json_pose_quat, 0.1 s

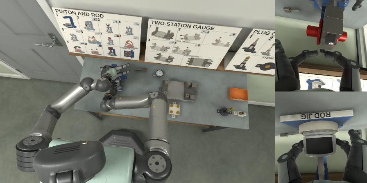R 561 59 56, 87 0 -50, 0 100 0, 77, tips 0 -52 145, 23 78 145, 0 43 145, -23 77 145. L 600 51 221, 74 -1 -68, -4 100 -7, 14, tips 0 17 129, 23 -101 131, 0 -15 131, -23 -102 129. Base. Camera 156 -157 1307, 27 3 -96, 12 -99 0
{"right": {"position": [0.561, 0.059, 0.056], "rotation": [0.502, 0.000, 0.865, -0.003], "gripper": 0.077, "thumb": [0.000, -0.052, 0.145], "index": [0.023, 0.078, 0.145], "middle": [0.000, 0.043, 0.145], "ring": [-0.023, 0.077, 0.145]}, "left": {"position": [0.600, 0.051, 0.221], "rotation": [0.402, -0.033, 0.915, -0.021], "gripper": 0.014, "thumb": [0.000, 0.017, 0.129], "index": [0.023, -0.101, 0.131], "middle": [0.000, -0.015, 0.131], "ring": [-0.023, -0.102, 0.129]}, "base": [0.000, 0.000, 0.000]}

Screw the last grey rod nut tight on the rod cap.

{"right": {"position": [0.561, 0.059, 0.057], "gripper": 0.062, "thumb": [0.000, -0.037, 0.144], "middle": [0.000, 0.023, 0.142], "ring": [-0.023, 0.078, 0.145]}, "left": {"rotation": [0.406, -0.075, 0.911, 0.002], "thumb": [0.000, 0.016, 0.129], "index": [0.023, -0.103, 0.129]}}
